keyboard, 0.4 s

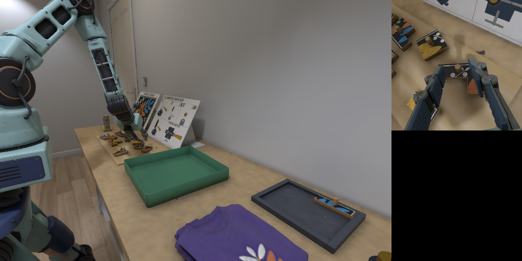R -288 300 947, 5 70 71, 100 0 -6, 44. Base. Camera 385, 0 27 96, 100 0 0

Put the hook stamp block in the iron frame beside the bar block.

> d1 f16 w15 q1 x17
